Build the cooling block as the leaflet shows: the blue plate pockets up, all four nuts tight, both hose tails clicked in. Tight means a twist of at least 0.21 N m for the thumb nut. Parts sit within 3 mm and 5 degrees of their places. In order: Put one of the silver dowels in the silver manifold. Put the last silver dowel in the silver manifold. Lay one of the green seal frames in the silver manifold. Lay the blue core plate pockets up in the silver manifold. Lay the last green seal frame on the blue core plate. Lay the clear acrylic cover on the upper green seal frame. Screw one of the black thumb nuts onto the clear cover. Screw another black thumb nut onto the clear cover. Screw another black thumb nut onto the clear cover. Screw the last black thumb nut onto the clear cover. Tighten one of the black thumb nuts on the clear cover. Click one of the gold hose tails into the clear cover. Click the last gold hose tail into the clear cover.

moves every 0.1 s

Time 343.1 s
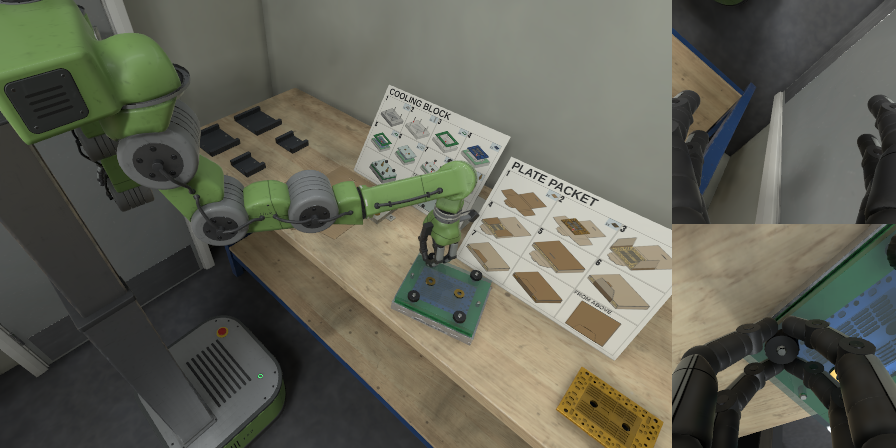C546 R562693405500600500526500403001t518489647i518506647m482506647r482493647e487631388 L319712505500600500400500500126t518574647i518426647m482426647r482574647e360673446

R499499500500552500500t500515493i500481489m500480489r500519489
R499498500500552499500t500515493i500480488m500478488r500521488
R499498500500553499500i500481489m500477487r500522488
R500497499500553500500t499512494
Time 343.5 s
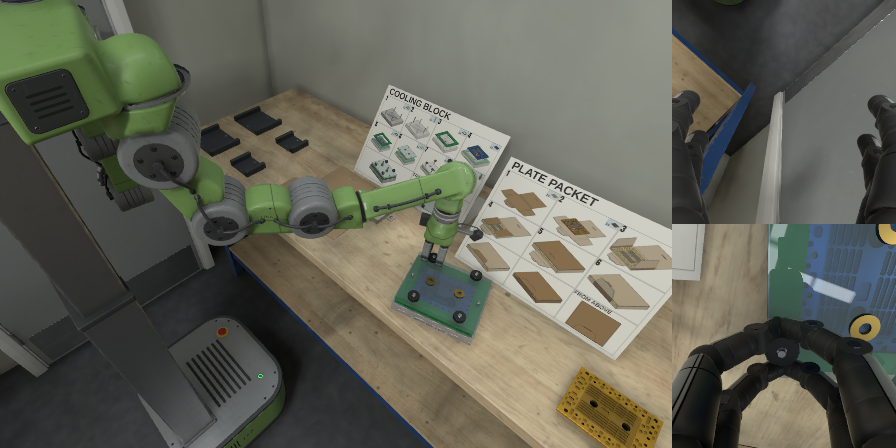C546 R562693405500600500449500414000t519495645i518501644m482502645r482497645e486635388 L319712505500600500400500500126t518574647i518426647m482426647r482574647e360673446

R500497499500552500500r500520489
R500498499500552499500t499513493i500481489
R501498499500552500500
R500498499500553500500m500479488r500520488
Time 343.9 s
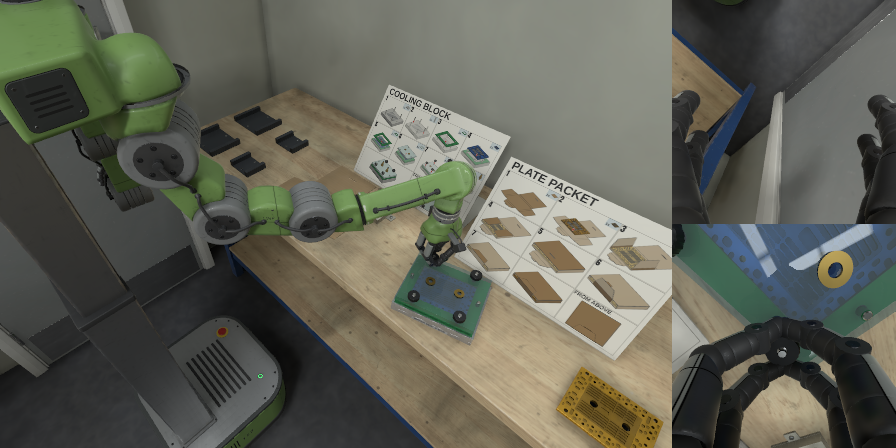C546 R562693405500600500403500477000t519495645i518501645m482503645r482497645e487638388 L318712506500600500400500500126t518574647i518426647m482426647r482574647e360673446

R500498498499553500500
R500498498499552500500r500520488
R500498498500553500500
R500498498500553500500i500480488
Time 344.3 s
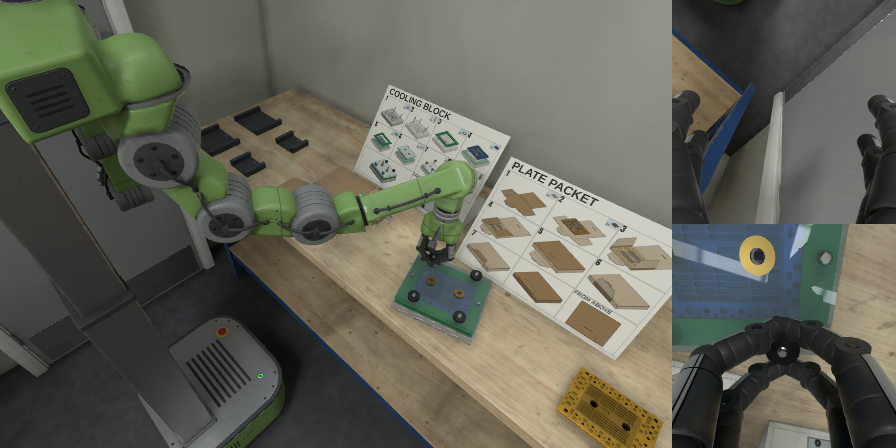C546 R562693405500600500416500554000t519495645i518502645m482503645r482497645e487640388 L319712506500600500400500500126t518574647i518426647m482426647r482574647e360673446

R500498498500552500500
R500498498500552499500
R499498497500553500500
R499498498500553500500
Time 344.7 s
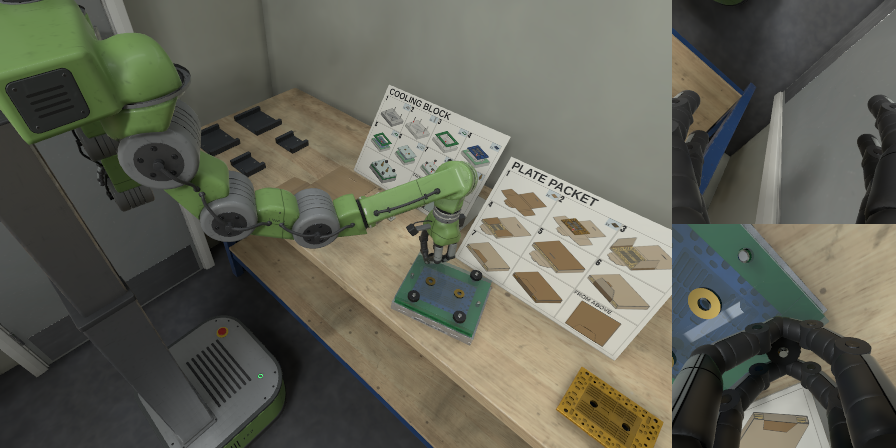C546 R562693405500600500480500598000t519496644i518502645m482504646r482498645e488643388 L319712506500600500400500500126t518574647i518426647m482426647r482574647e360673446

R499498498499553500500
R499498498500553500500
R499498498500553500500
R499499498500552500500
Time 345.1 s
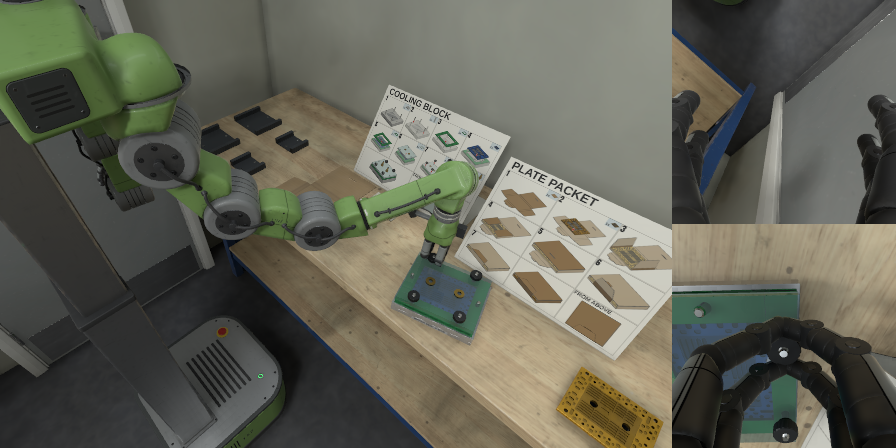C546 R562693405500600500557500582000t519496644i518502645m482504646r482498645e488644388 L319712506500600500400500500126t518574647i518426647m482426647r482574647e360673446

R499499498500550500500
R499498498500538500500
R499499498500525500500
R499499498500518500500
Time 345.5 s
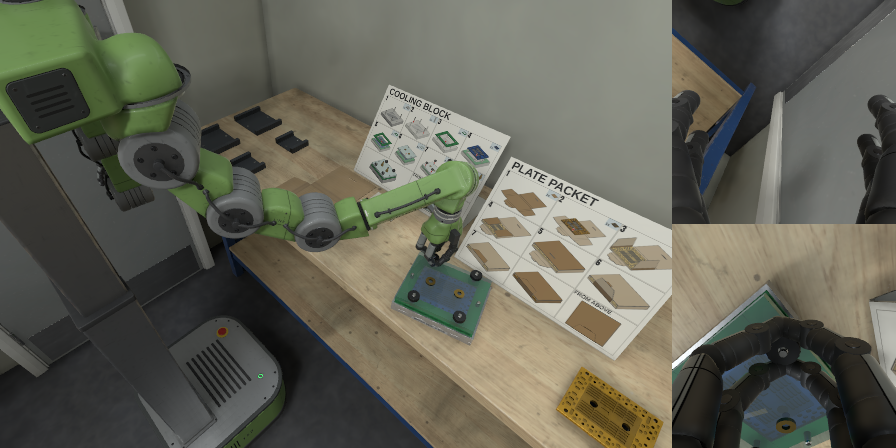C546 R562693405500600500593500537000t519496644i518502645m482503646r482498645e488645388 L319712506500600500400500500126t518574647i518426647m482426647r482574647e360673446

R498498498500517500500
R498498498500517500500
R499499498500517500500
R499499498500517500500
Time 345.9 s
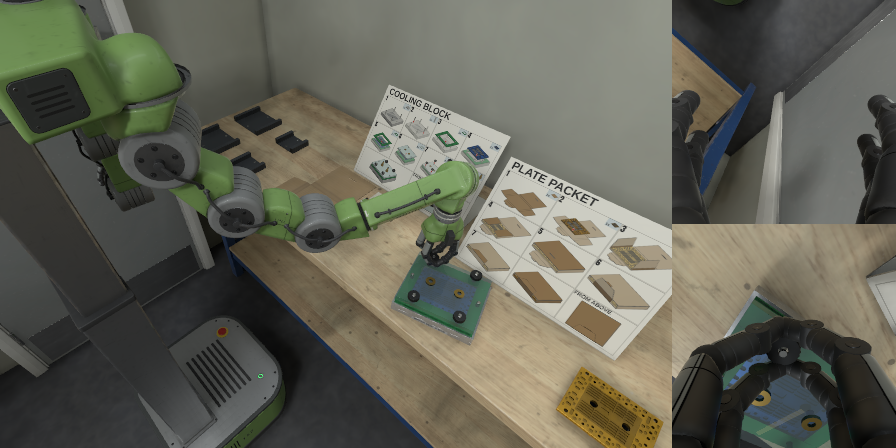C546 R562693405500600500599500511000t520496644i518502645m482503646r482498645e488646388 L319712506500600500400500500126t518574647i518426647m482426647r482574647e360673446

R498498498500517500500
R498498498500517500500
R499499498500517500500
R498499498500517500500
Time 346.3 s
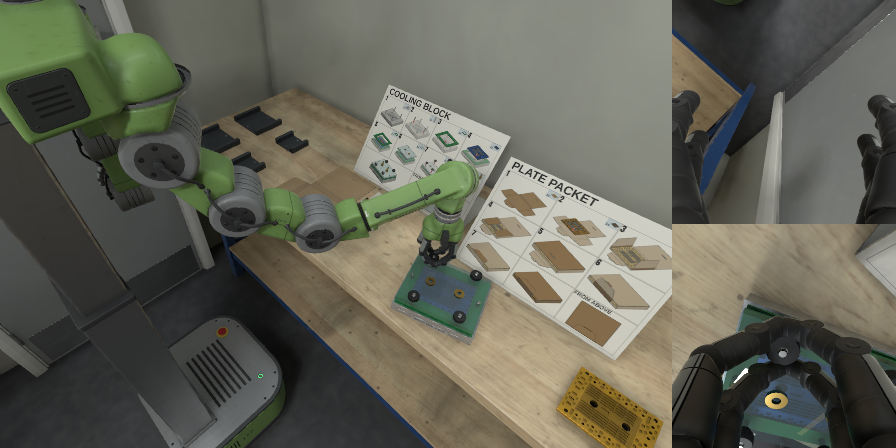C546 R562693405500600500599500485000t520496644i518502645m482503646r482498645e488646388 L319712506500600500400500500126t518574647i518426647m482426647r482574647e360673446

R498498499500516500500
R498499499500510500500
hold
Rm500478487
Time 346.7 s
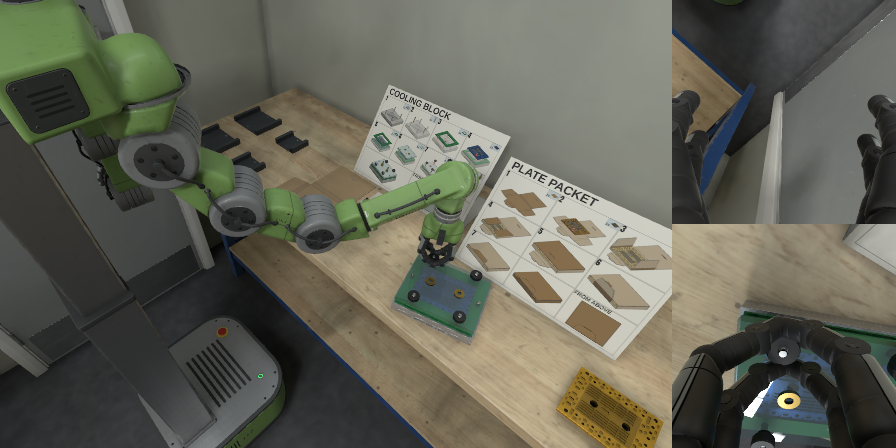C546 R562693405500600500595500469000t520496644i518502645m482503646r482498645e488646388 L319712505500600500400500500126t518574647i518426647m482426647r482574647e360673446

R499499498500500500500
hold
hold
R498497499t499511494i500482489m500480488r500518489
R498497499500496500500t499502498i500494495m500493494r500506495
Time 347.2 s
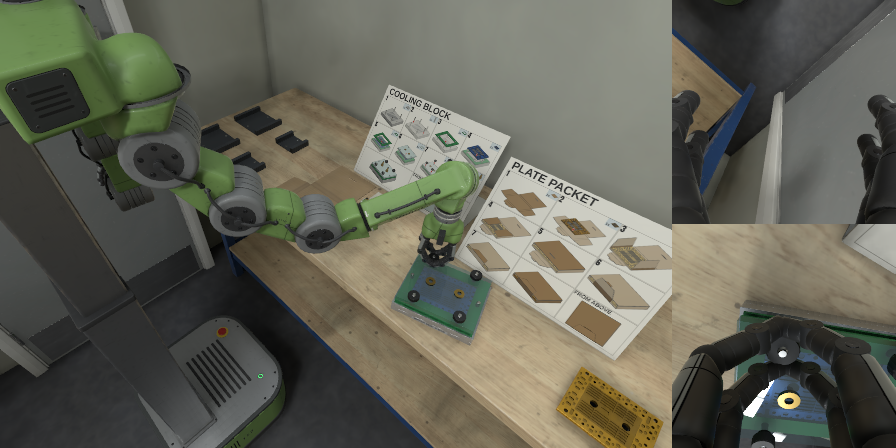C546 R562693405500600500595500469000t520496644i518502645m482503646r482497645e488646388 L319712506500600500400500500126t518574647i518426647m482426647r482574647e360673446

R498497499500477500500t499491501i500509500m500508499r500491500
R498496499500457500500t499486503i500516502m500515502r500485503
R498496499500448500500t499484504i500517503m500517503r500484503
R499497499500446500500t499488502i500515502m500516503r500486502
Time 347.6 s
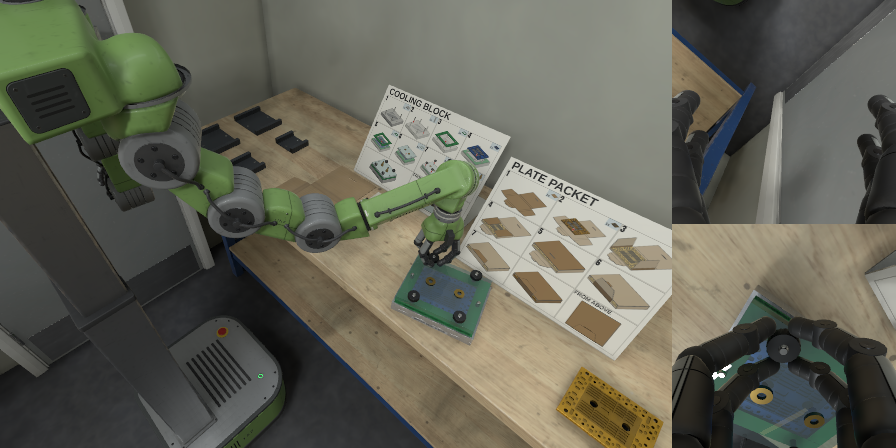C546 R562692405500600500598500522014t519484646i518514646m482514646r482486646e488646388 L319712505500600500400500500126t518574647i518426647m482426647r482574647e360673446

R499500499500446500500t500496501i500507501m500506501r500495501
R499501500500447500500t500501500i500501500m500501500r500499500
R500500500500447500500i500498500m500498500r500502500
R500499500500447500500i500497500
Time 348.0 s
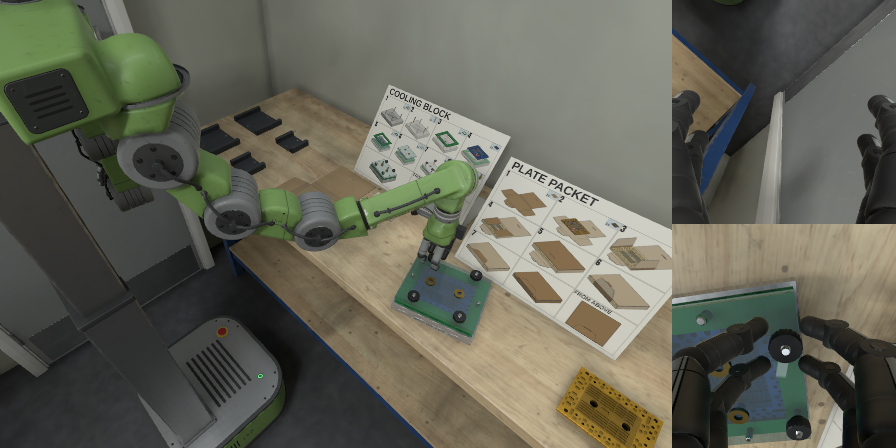C546 R562692405500600500551500586023t519481647i518520647m482520647r482480647e488644388 L319712505500600500400500500126t518574647i518426647m482426647r482574647e360673446

R498499499500447500500
R498499499500447500500
R499499499500447500500
R499500500500447500500
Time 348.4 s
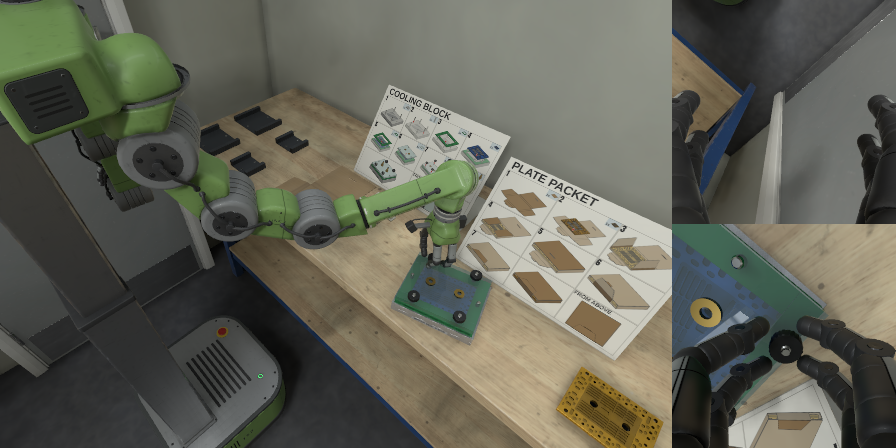C546 R562692405500600500472500596020t519482647i518518647m482519647r482482647e488643388 L318712505500600500400500500126t518574647i518426647m482426647r482574647e360673446

R500500500500447500500e499491500 Le500501500
R499499500500447500500
R499499499500447500500
R499499499500447500500
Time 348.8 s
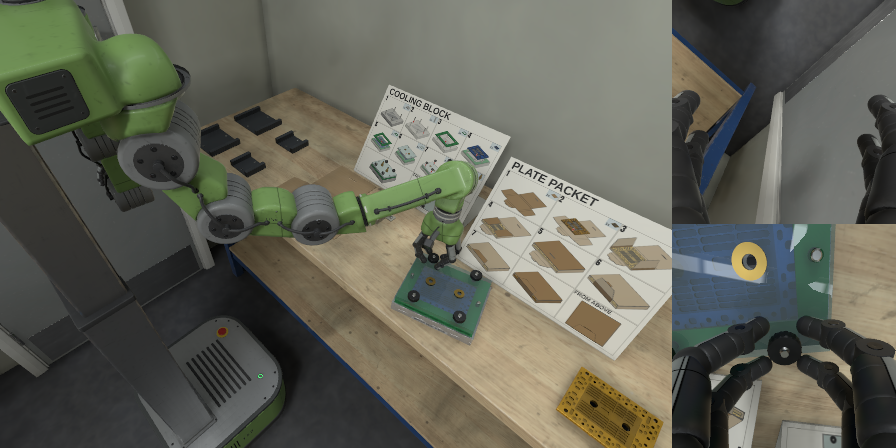C546 R562693405500600500411500546020t519482647i518518647m482519647r482482647e487639388 L319712506500600500400500500126t518574647i518426647m482426647r482574647e360673446

R499499499500447500500
R499499500500451499500
R499499500500470499500
R499499500500489500500
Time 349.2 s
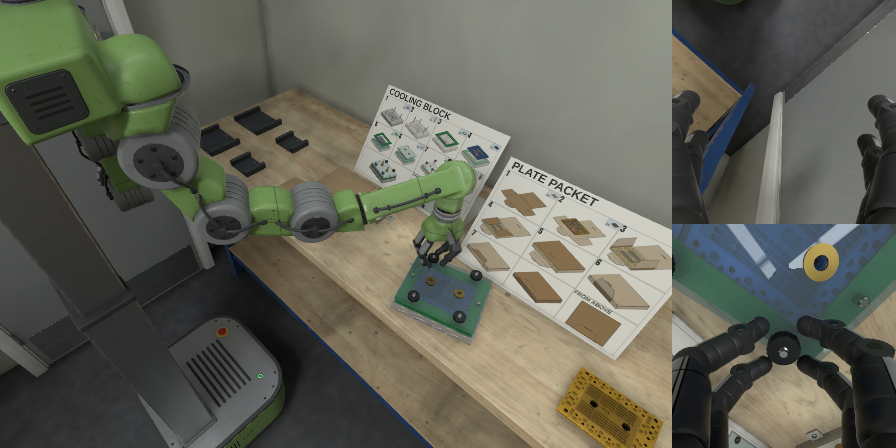C546 R562693405500600500402500482020t519482647i518518647m482519647r482482647e487638388 L319712505500600500400500500126t518574647i518426647m482426647r482574647e360673446

hold
hold
Rt500504500i500497500m500496500r500503500
Rt500506500i500494500m500494500r500505500
R499499499t500506500r500505500
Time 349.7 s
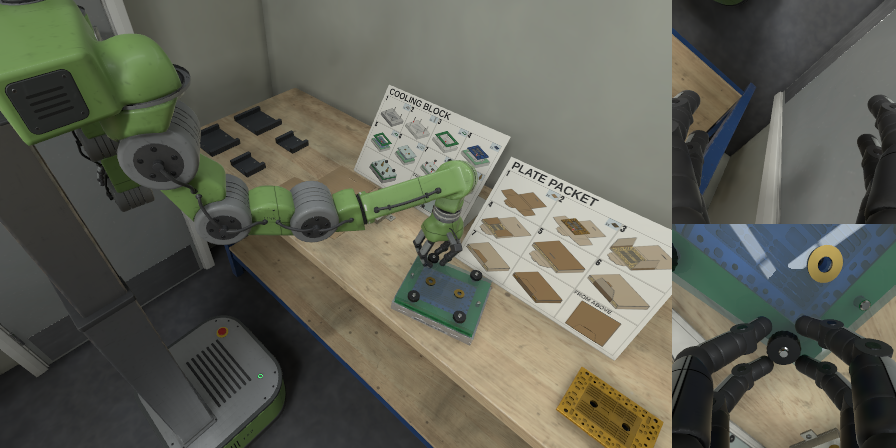C546 R562693405500600500402500480015t519485647i518516647m482516647r482484647e487637388 L319712505500600500400500500126t518574647i518426647m482426647r482574647e360673446

Rt500506500i500494500m500494500r500506500
Rt500506500i500494500m500494500r500506500
Rt500506500i500494500m500494500r500506500
Rt500506499i500494499m500493499r500501499
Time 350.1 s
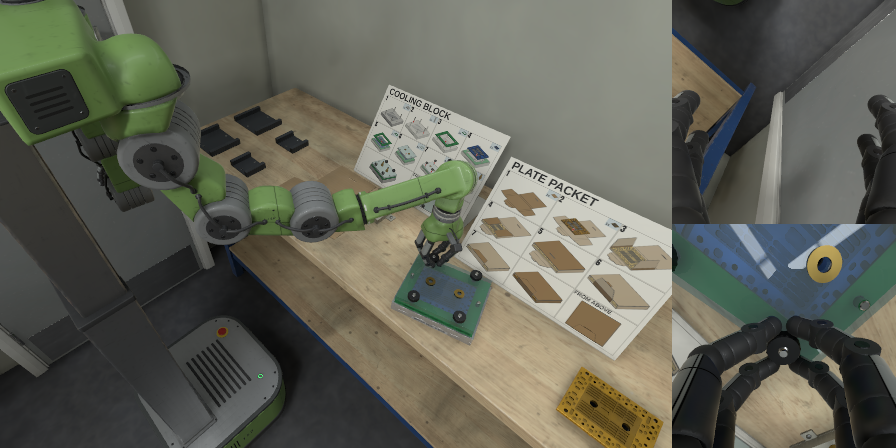C546 R562692405500600500402500480001t519492647i518509647m482511648r482489647e487637388 L319712505500600500400500500126t518574647i518426647m482426647r482574647e360673446

Rt500504498i500495498m500494497r500506498
Rt500508496i500489494m500487494r500513494
Rt500512494i500483491m500482490r500519491
R500499499500504500500
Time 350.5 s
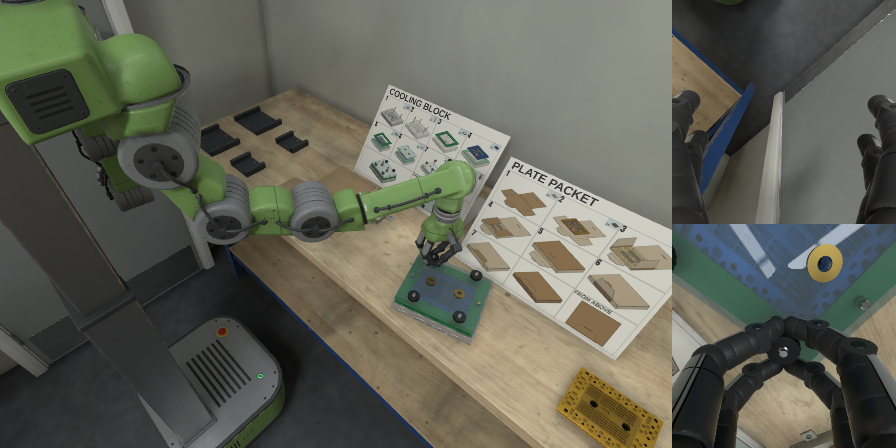C546 R562693405500600500402500481000t519495646i518506646m482506646r482492646e487637388 L319712506500600500400500500126t518574647i518426647m482426647r482574647e360673446

R499499499500524500500i500484492m500483492r500517492
R499498499500544500500t499513493i500481490m500482491r500518491
R499498498500553500500t499514492i500479488m500480489r500520489
R500498498500552499500t499516491i500477487m500478487r500522488
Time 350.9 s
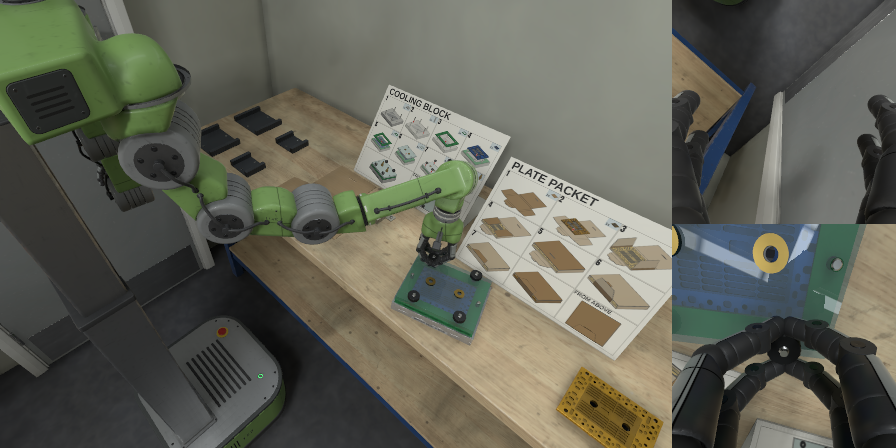C546 R562693405500600500410500543000t519495646i518506646m482506645r482495645e487639388 L319712506500600500400500500126t518574647i518426647m482426647r482574647e360673446

R499498498500533500500
Rm500478488
hold
hold
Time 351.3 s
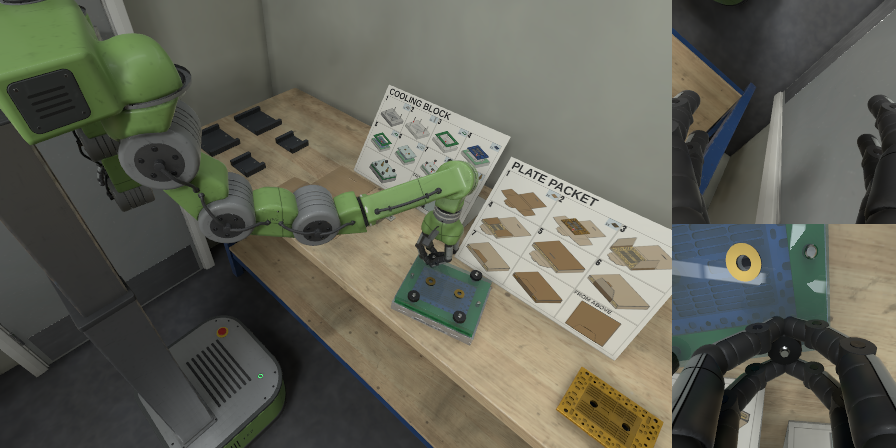C546 R562693405499600500420500560000t519495646i518506646m482506645r482495645e487640388 L319712506500600500400500500126t518574647i518426647m482426647r482574647e360673446

R499498499500523499500
R499498499500543499500
R499498499500531500500
R499498499500511500500
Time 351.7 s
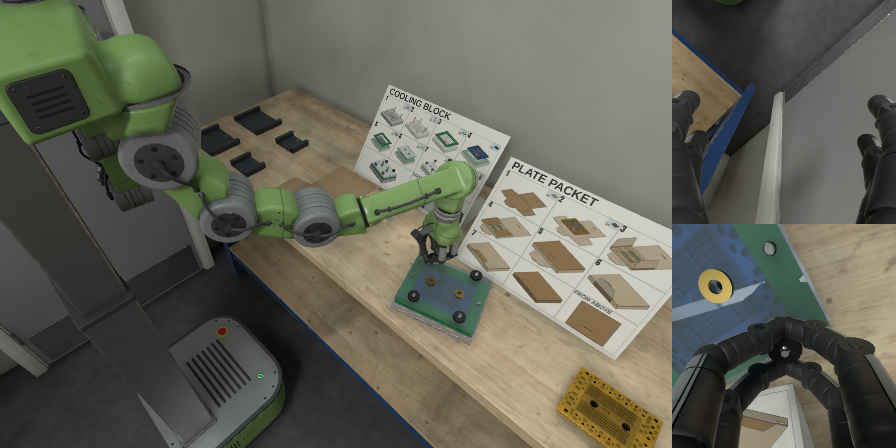C546 R562693405500600500451500587000t519497645i518504645m482504645r482498644e488641388 L319712505500600500400500500126t518574647i518426647m482426647r482574647e360673446

hold
Rr500517490
R499498499500503500500
R499498499500521500500
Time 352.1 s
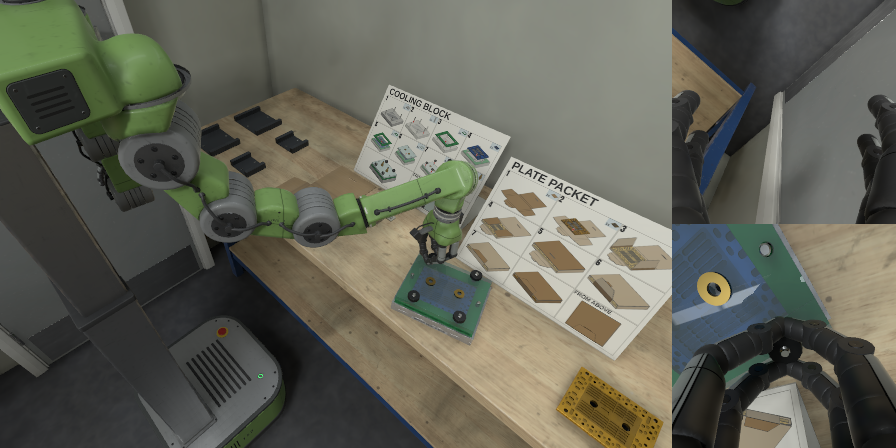C546 R562693405500600499457500590000t519497645i518503645m482504645r482498644e488642388 L319712506500600500400500500126t518574647i518426647m482426647r482574647e360673446

R499498499500540500500
R499498499500549500500
R499498499501548500500
R499498499500530500500i500482489m500477487
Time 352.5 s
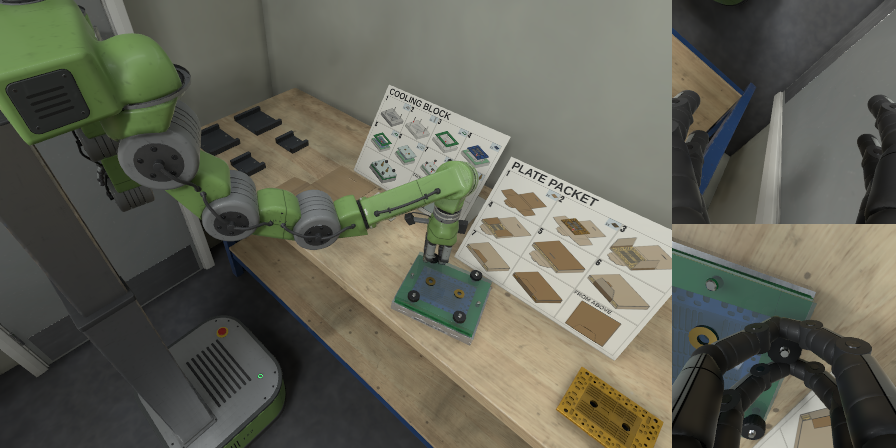C546 R562693405500600500522500598000t519494646i518501644m482507646r482500643e488643388 L319712506500600500400500500126t518574647i518426647m482426647r482574647e360673446

R499498499500510500500
Ri500483490
hold
R499498499500503500500
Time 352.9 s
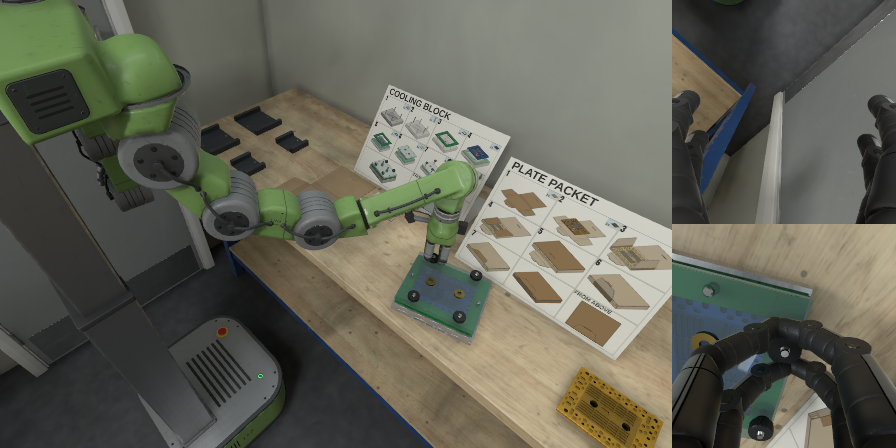C546 R562693405500600500525500597000t519494646i518500644m482508646r482501643e488644388 L319712506500600500400500500126t518574647i518426647m482426647r482574647e360673446

R499498499500516500500
R499498499500528500500
R499499499500521500500
Rt500520490m500473486
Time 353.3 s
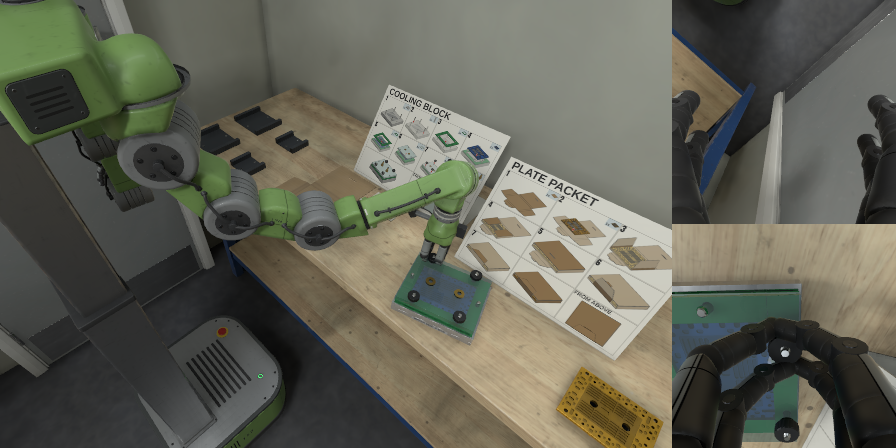C546 R562693405499600500550501587000t518491647i518498643m482511647r482503642e488644388 L318712505500600500400500500126t518574647i518426647m482426647r482574647e360673446

Rr500512492
hold
R500499499500504499500
R500499499500517499500
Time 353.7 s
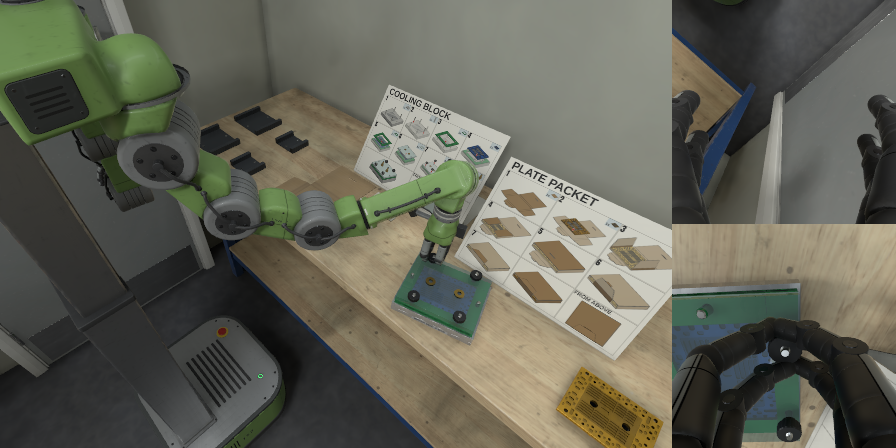C546 R562693405500600499554501584000t518490648i518498643m482511647r482503642e488644388 L318712506500600500400500500126t518574647i518426647m482426647r482574647e360673446

R500499499500528499500
R500499499501522500500
hold
R500500499500504499500
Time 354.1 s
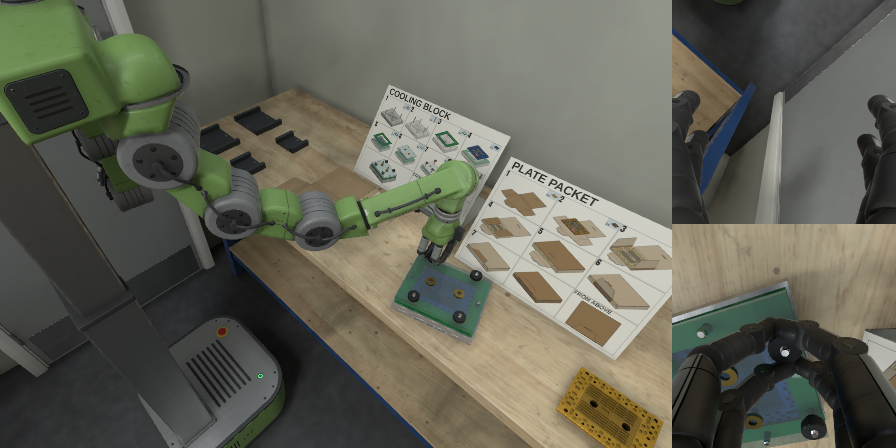C546 R562693405499600500571500570000t518490648i518498643m482511647r482503642e488644388 L318712506500600500400500500126t518574647i518426647m482426647r482574647e360673446

hold
hold
R500500499500482500500
R500500499500462500500
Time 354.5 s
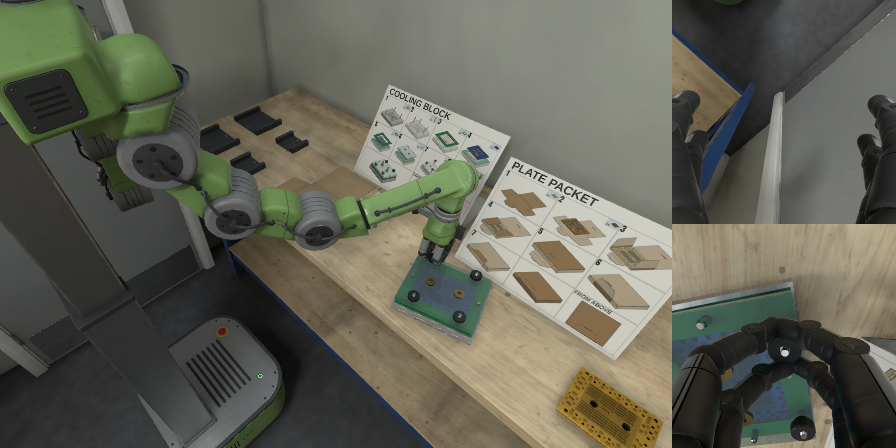C546 R562693405499600500556501583000t518493647i518500644m482509647r482500643e489644388 L318712506500600500400500500126t518574647i518426647m482426647r482574647e360673446

R500500499500455499500
R499499499501453499500
R499499498500453500500r500517491
R499499498500456500500i500479488r500519490
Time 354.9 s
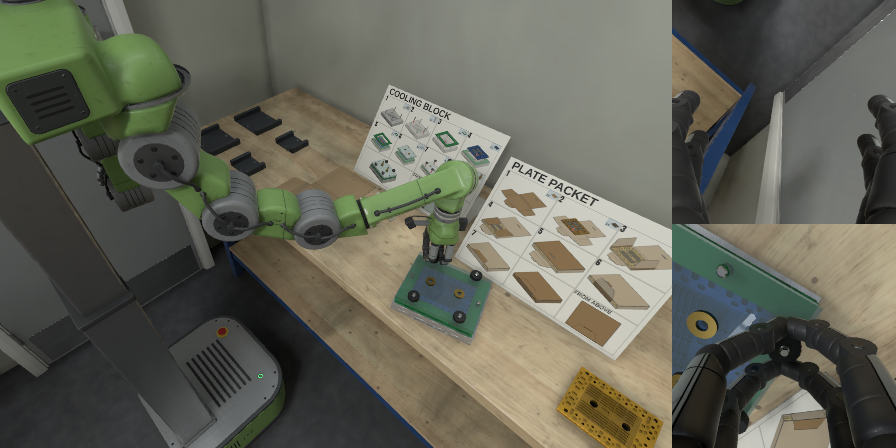C546 R562693405500600500490500600000t519499645i518507646m482501644r482494646e488643388 L319712506500600500400500500126t518574647i518426647m482426647r482574647e360673446

R499499498500472500500m500482489
Ri500475487r500523487
hold
R498499499500499500500t499513493
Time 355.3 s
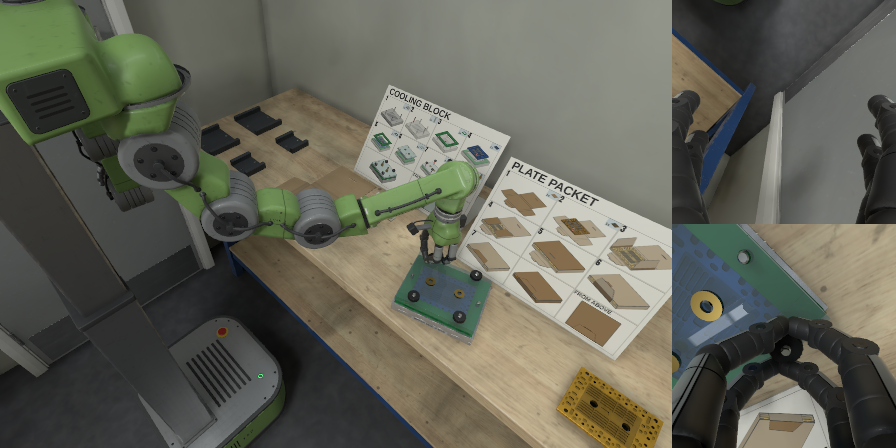C546 R562693405499600500474500597000t520498645i518508646m482501644r482492647e488642388 L319712506500600500400500500126t518574647i518426647m482426647r482574647e360673446

hold
Rr500525486
hold
Rt499506495i500483491m500491494r500517491
Rt499493500i500499498m500507500r500501497
R498498499t499483501i500510500m500518502r500490500
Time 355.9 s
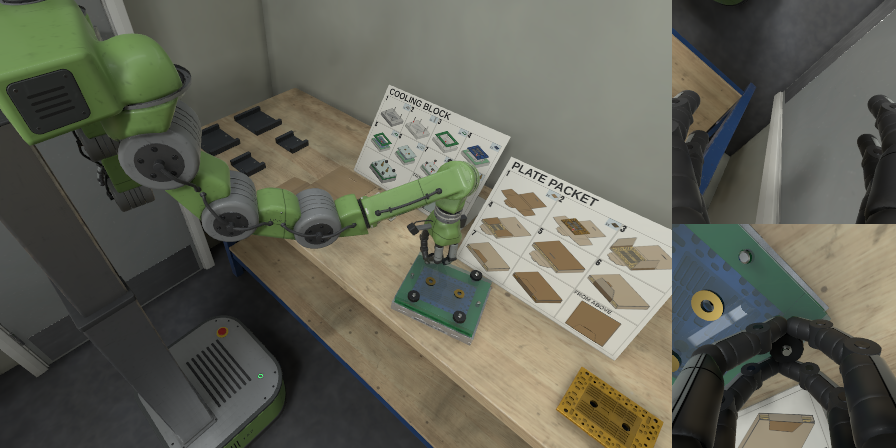C546 R562693405499600500474500597000t519495645i518510646m482502643r482490646e488642388 L319712505500600500400500500126t518574647i518426647m482426647r482574647e360673446

R498497500t499484502i500512501m500519503r500489501
Rt499486502i500511501m500521504r500491501
R497496501t500495500i500508500m500517502
R498489500t500499500i500502500m500505501
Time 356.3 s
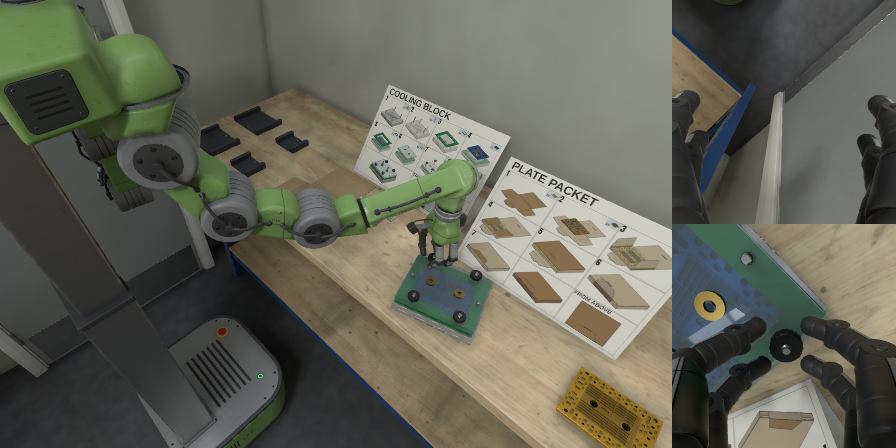C546 R562691405499600500474500596027t519479647i518522647m482524647r482481647e488642388 L318712505500600500400500500126t518574647i518426647m482426647r482574647e360673446

R499481499i500499500m500499500
R497473495500498500500m500496500
R495469491500493500500e498484497 Le500501500
R493477490500481500500
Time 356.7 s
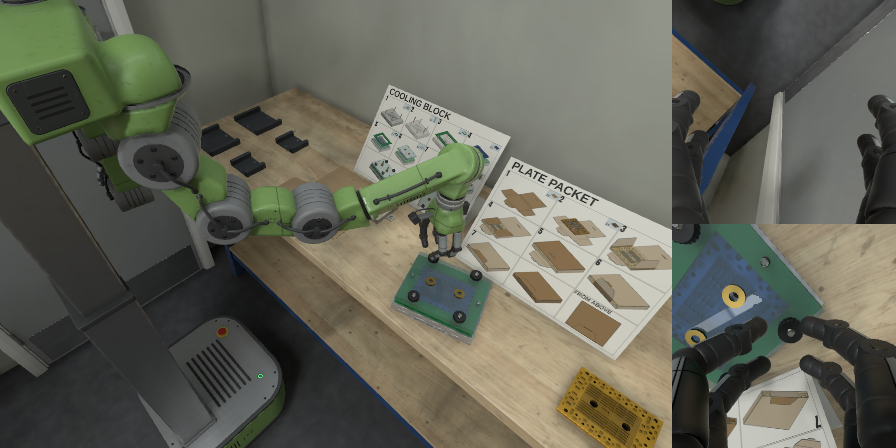C546 R561680402500600500465500594024t519480647i518520647m482521647r482480647e488638387 L319712505500600500400500500126t518574647i518426647m482426647r482574647e360674446

R492487489500469500500
R492493488500463500500
R493496487500461500500
R493497487500462501500
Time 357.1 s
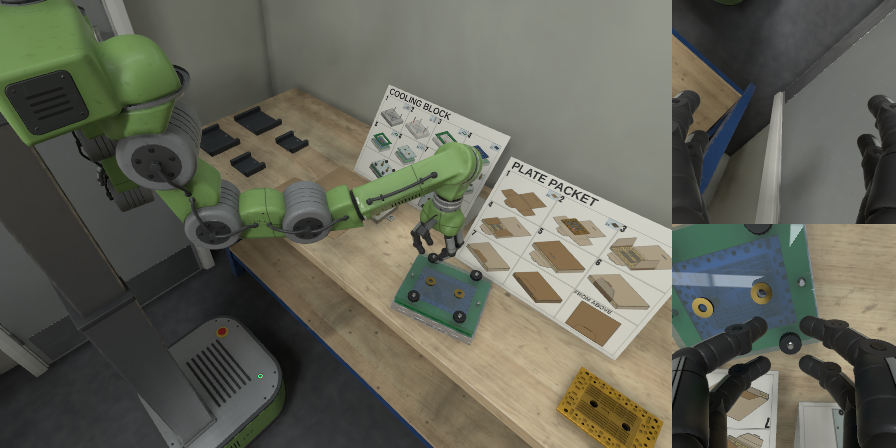C546 R558677397500600501421500561024t519480647i518520647m482520647r482480647e484635385 L318712506500600500400500500126t518574647i518426647m482426647r482574647e360674446

R492497487500462501500
R492498487500462500500
R491499488500462500500
R491499487500462500500
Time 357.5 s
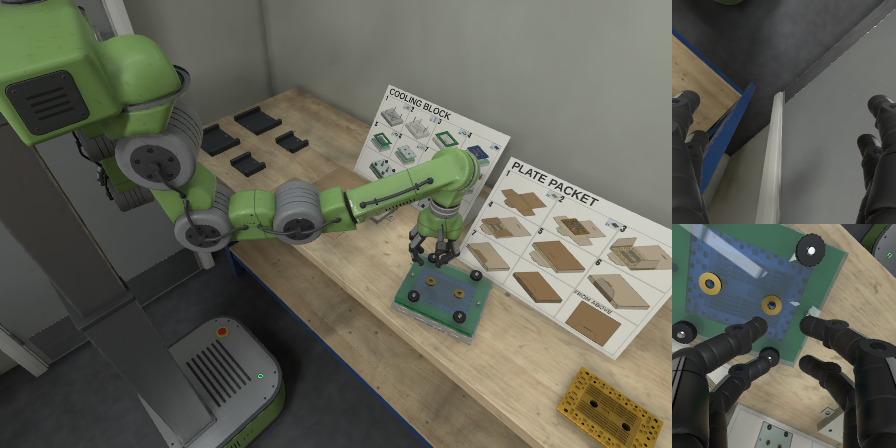C546 R554677392500600501400500507024t519480647i518520647m482520647r482480647e481632382 L319712505500600500400500500126t518574647i518426647m482426647r482574647e360674446

R492500487500462500500
R492500487500462500500
R492499487500462500500
R493499488500463500500
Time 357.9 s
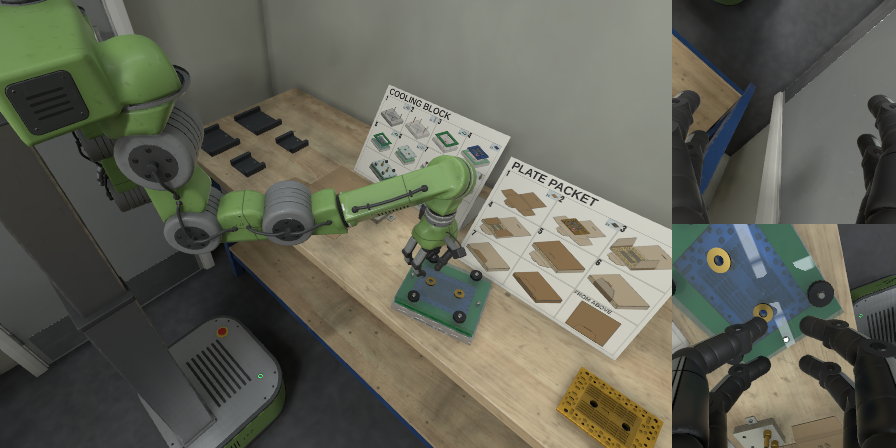C546 R551677386500600501413500451024t519480647i518520647m482520647r482480647e477630379 L319712505500600500400500500126t518574647i518426647m482426647r482574647e360674446

R493499489500465500500
R492500489500467500500
R493499489500469500500
R494499490500471500500
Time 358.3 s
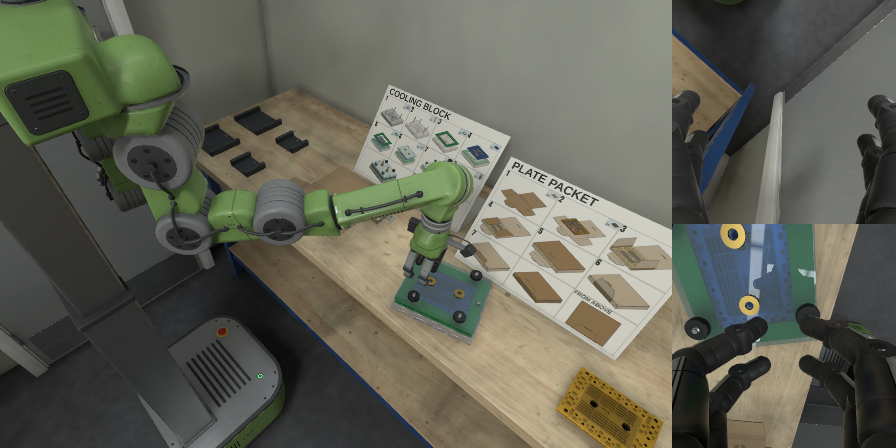C546 R548677382499600501447500415024t519480647i518520647m482520647r482480647e473628377 L319712505500600500400500500126t518574647i518426647m482426647r482574647e360674446

R494500491500473500500
R494500491500474500500
R494501491500476500500e495501497
R495501492500478500500e497506498
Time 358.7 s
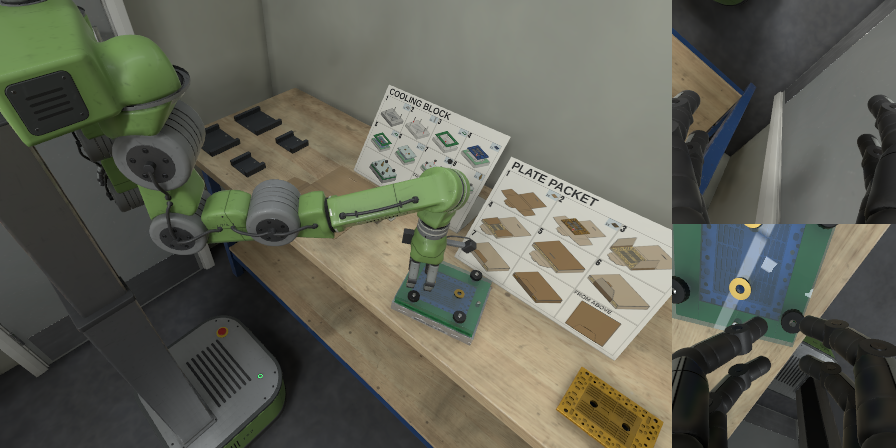C546 R546677378499600500483500402024t519480647i518520647m482520647r482480647e471627376 L319712505500600500400500500126t518574647i518426647m482426647r482574647e360674446

R496503494500479500500e497506498
R496505495500481500500
R497505496500483500500
R498507497500489500500
